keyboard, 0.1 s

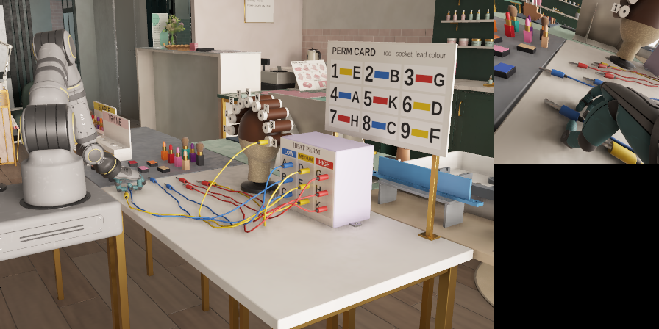R -365 487 1575, -11 88 46, 96 -3 28, 11, tips 15 23 90, 14 56 92, 6 36 63. Base. Camera 486, 0 25 97, 100 0 0

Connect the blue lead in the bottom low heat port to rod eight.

> z2
